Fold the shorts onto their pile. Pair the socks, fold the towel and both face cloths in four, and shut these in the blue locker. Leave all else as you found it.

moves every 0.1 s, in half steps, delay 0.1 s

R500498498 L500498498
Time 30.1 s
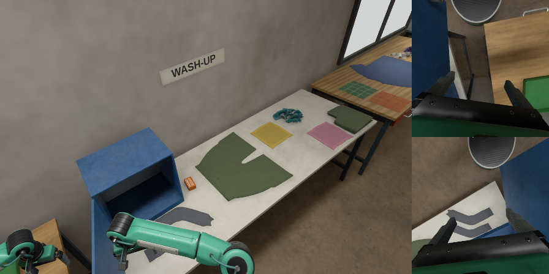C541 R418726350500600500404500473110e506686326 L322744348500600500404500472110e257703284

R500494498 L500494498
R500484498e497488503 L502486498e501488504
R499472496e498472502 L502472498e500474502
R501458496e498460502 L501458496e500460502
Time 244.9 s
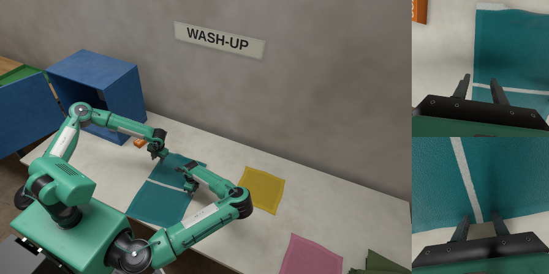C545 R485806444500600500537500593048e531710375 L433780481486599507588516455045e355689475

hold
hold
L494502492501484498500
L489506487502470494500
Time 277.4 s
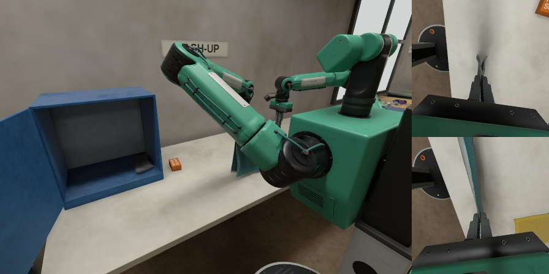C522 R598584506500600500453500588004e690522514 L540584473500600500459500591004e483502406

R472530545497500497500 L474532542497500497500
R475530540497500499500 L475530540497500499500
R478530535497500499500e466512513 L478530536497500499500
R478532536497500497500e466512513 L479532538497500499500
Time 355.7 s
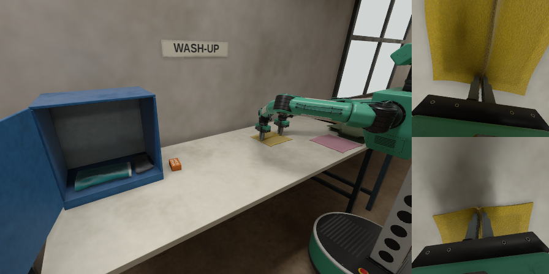C522 R653647626500600500554500416008e743581607 L607647596500600500554500416006e606556511

R497438509508500504495 L497434509508502504495
R497436509515502508500 L495434512513502508500
R496436514519504513500 L491434518519502513500
R492440520521504514500 L489438525521504512500e498468488
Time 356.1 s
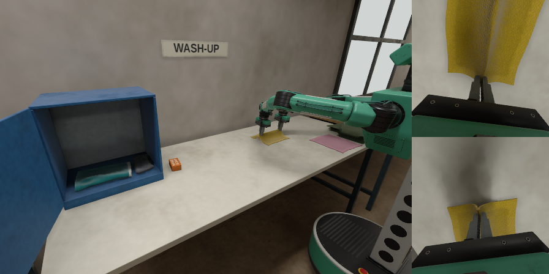C522 R652636628497600507553508416004e745575609 L605635599496600506553507416004e605550508

R490442526521502512500 L485442530521504512500
R486446528521502512500 L481444533523504514500
R483448533521502514500 L479450540523504514500
R481454538524504515500 L477456545523502514500
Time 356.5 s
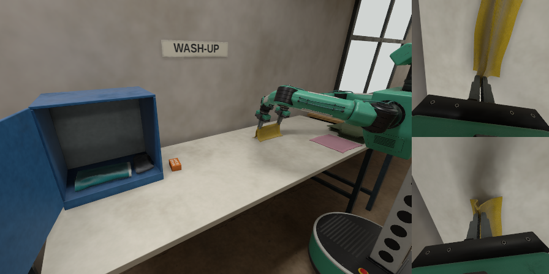C522 R649624634488597521550524417004e748568612 L601623605488597522550525417004e604544504

R477460545523504514500 L473466553521502514500
R477472545521504514500 L476476550521502514500
R493490517516502510500 L492494520516502512500
R512506486511500507500 L510508484511502507500
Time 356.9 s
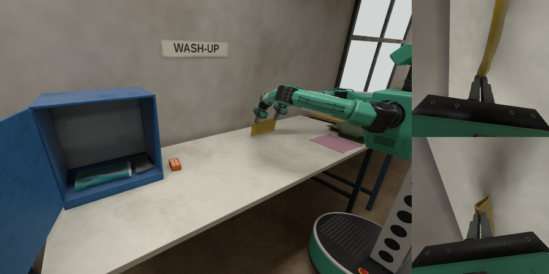C522 R644617643480591536545541421004e747564612 L596617616480591536546541421004e605543506

R521514466508500504500 L519514467508500504500
R522518465506500504500 L521516466506500504500
R521522468505500503500 L519520469506500504500
R522524470505500503500 L519524469506500504500e493504483
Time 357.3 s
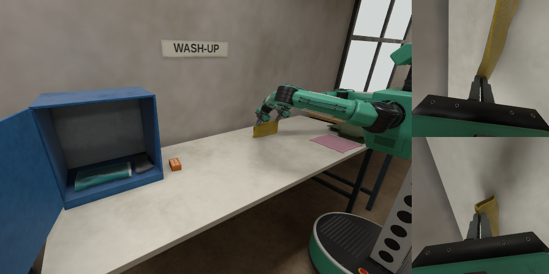C522 R647621636477588540544547423004e752566615 L599621609477589540544546423004e602542500

R519524469506500504500 L519524469505500503500e493506483
R520524470506500504500 L519522469505500503500e493508483
R521524472505500503500 L517524469505500503500e493510483
R518526471505500503500 L518526471508500504500
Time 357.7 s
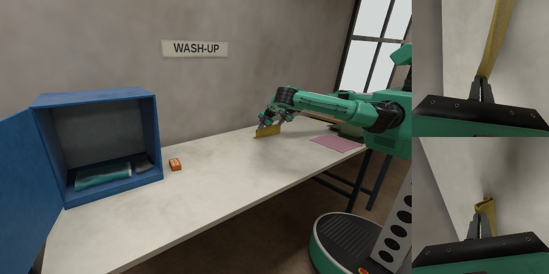C522 R651626630475586544543550425004e756569617 L603626603475587543543550425004e600543495

R518526471508500504500 L518526471508500504500
R519528473508500504500 L516526472506500504500
R519526473506500504500e508536499 L517526474506500504500
R519526473505500503500e513560496 L516526472506500504500
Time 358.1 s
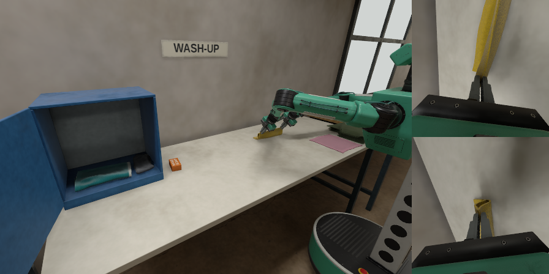C522 R654632625473584547542555427004e758572617 L606632598473584547542554427004e599546491

R519528473505500503500e514576491 L518528471506500504500
R517528474508500504500e515574489 L519528473505500503500
R517528476508502504500e517572486 L517528474505500503500
R517528476506502504500e513568483 L516526472508500504500
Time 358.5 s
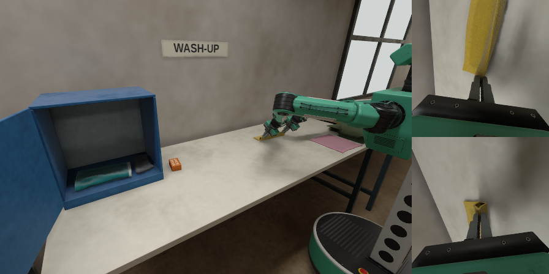C522 R657638619471581550541558429004e761585616 L609638592471582550541558429004e597549487

R517528474506500504500e515564482 L516528472508500504500
R517526476506500504500e513556483 L515526474506500504500
R512516484505500503500e506536487 L510516484
hold
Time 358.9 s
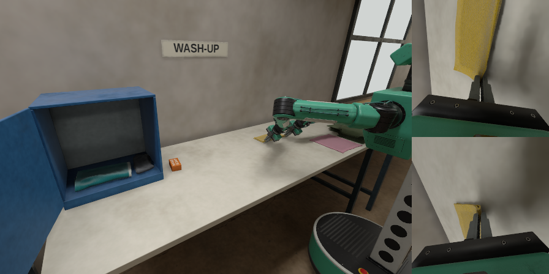C522 R660644614470579553539561431004e765598613 L612644587470579553539562431004e596554484

R502498499
hold
R504498499500500500510 L502496499500500500510
R504494499500500500507 L504494499500500500507
R502490499500500500514 L504490499500500500507
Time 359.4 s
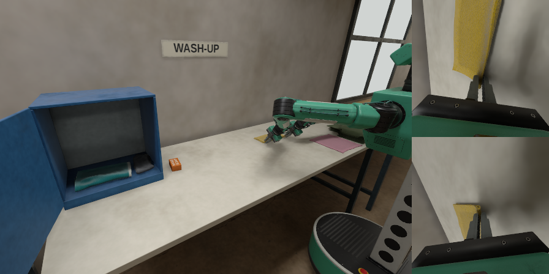C522 R660645614470579553539561431007e765600612 L612644587470579553539561431014e596555484

R501488497 L503488497
R503490497501500502517 L501488497501500502520
R503490497 L503490497
R506490498 L505488496
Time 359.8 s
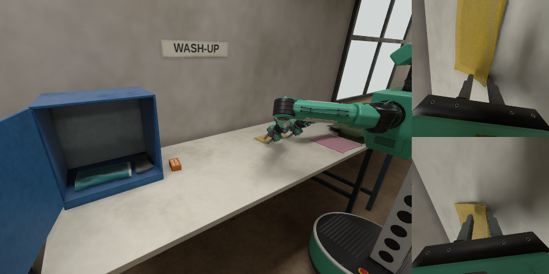C522 R660643613469579553539562431032e765599613 L612642586469579553539561431032e596554483

R509488489 L509488489
R515488481e501510496 L513488481
R517488474e502518493 L517488474
R517486476499498498500e503514495 L517486474499498498500
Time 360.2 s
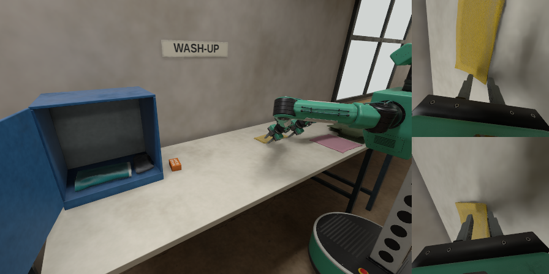C522 R661641611469579554539562432032e766599613 L614641584469579553539562431032e595553481

R517472482499490490500e501494504 L521474474498492492500
R522458491498480482503 L526462477495486485503
R527450498497474478500 L533458479494482481500
R534452500496472476500 L538460479494480481500
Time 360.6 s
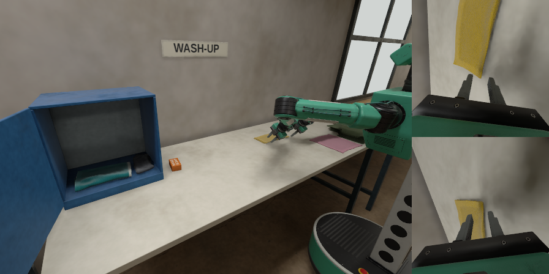C522 R665636608471581551548558434035e767599613 L617636579471581551546558433035e595551477

R538456500495472477500 L542464480492478482500e502478508
R542460499495472478500 L546466481492478482500e504478513
R547464502495472478500 L549472482492478482500e506480517
R551468502495472478503 L551476482493478483503
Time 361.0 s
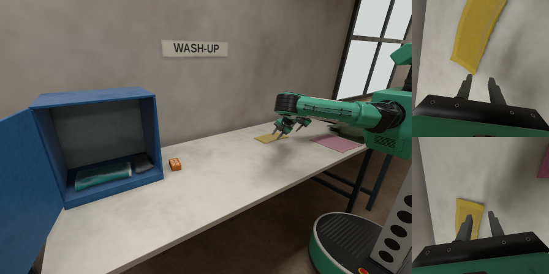C522 R672627608475587542568547444035e771590618 L625628575476587543563548438035e595547477

R551470502494472481500 L551476482493478483500
R552472504492472482500 L555476482491480484500
R554476504492470482500 L555480482491478484500
R556478505494470481500 L556482484491478486500
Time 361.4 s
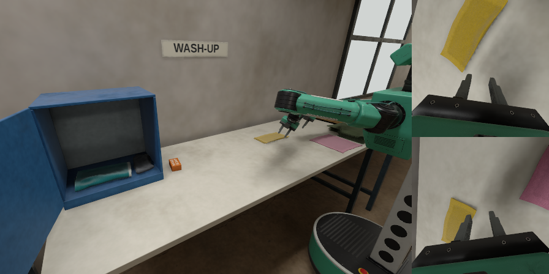C522 R682621608480592534584533458038e778584622 L636624571481592534577536447038e596544480

R556482505493470483500 L556484484491478486500
R556482505491470484504 L556484484489478487503
R556484505491470486500 L556484484489476487500e512486536
R556484505491470486500 L558486483489476487500e515486539
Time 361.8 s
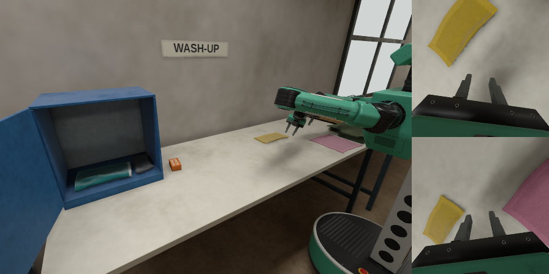C522 R693617609486596524595520476042e787580625 L647621568486596525588524458041e598542486

R558486504491468486500 L558486483489476487500
R558488504491468486500 L558488483490476489500
R557488507489468487500 L556488486488476489500
R557488507489470487503 L556490486488478489504
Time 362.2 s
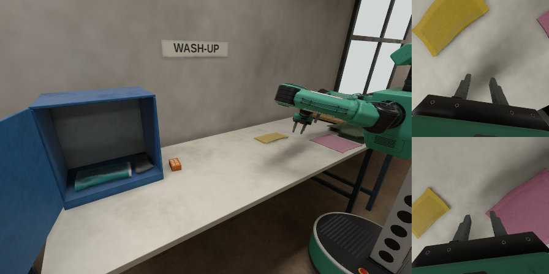C522 R705614611491598516599510498042e797577626 L658618565491598516595513473041e600540493

R557488507490470489500 L556490486489478491500
R558490504489468491500 L558490483489476491500
R558492504489468491500e550486499 L558490483487476492500
R554492506489470491500e543488497 L555492487487478492500e521492539
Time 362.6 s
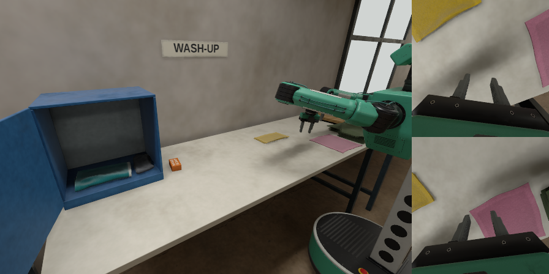C522 R716612612496600506598503520045e807575626 L670616562496600506599505489045e604539501

R535494504492480494500 L535494491492486494500
L513496496
hold
hold
